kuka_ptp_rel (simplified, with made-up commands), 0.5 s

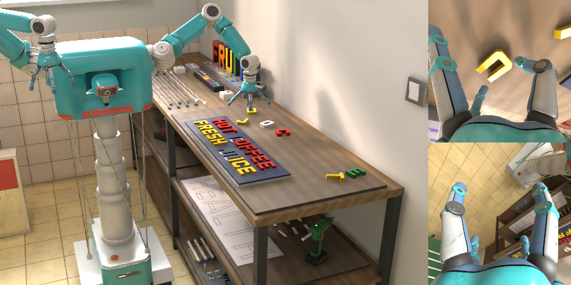R joints 141 70 -111 113 -47 83 147, 359 -217 323, 0 0 -100, 0 100 0, 126, tips 0 -73 123, 72 0 123, 0 72 123, -72 0 123. L joints 59 133 -108 108 -66 46 -45, 129 665 49, 1 -1 -100, 95 -30 1, 68, tips 0 41 123, 96 0 108, 0 -41 123, -97 0 108. Torso joints 438. Base. Camera 2191 -263 844, -86 31 -40, 35 94 -2

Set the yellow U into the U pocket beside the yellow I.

R: PTP_REL {A1 -0.02, A2 -0.05, A3 0.01, A4 -0.04, A5 0.01, A6 0.00, A7 0.00}
L: PTP_REL {A1 -0.19, A2 -1.19, A3 -1.45, A4 -0.42, A5 0.01, A6 -1.78, A7 -0.60}
L: GRIP(68.7)
